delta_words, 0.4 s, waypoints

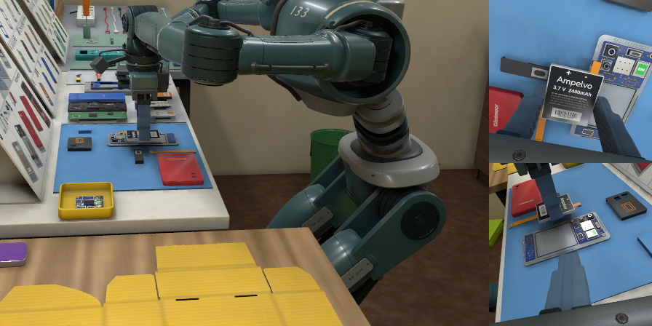R -202 434 1528, 3 46 -89, -100 0 -4, 0. L -177 446 1385, 1 100 0, -19 0 98, 53. Base. Camera 487, 2 34 94, 100 -5 0

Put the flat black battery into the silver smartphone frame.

R right 0 L right 6 down 14 away 51 tipaway 0 close 4 B500500500
